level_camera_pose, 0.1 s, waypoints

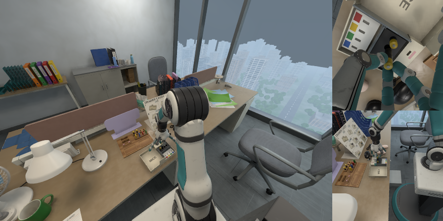R -28 707 531, 0 100 0, -31 0 95, 11, tips 0 -13 147, 102 -33 138, 9 12 147, -7 10 147, -102 -33 138. Base. Camera 1550, 0 60 80, 100 0 0
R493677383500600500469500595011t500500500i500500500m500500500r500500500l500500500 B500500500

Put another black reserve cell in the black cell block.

R493679383500600500469500595000t500505497i501500500m498497498r503495497
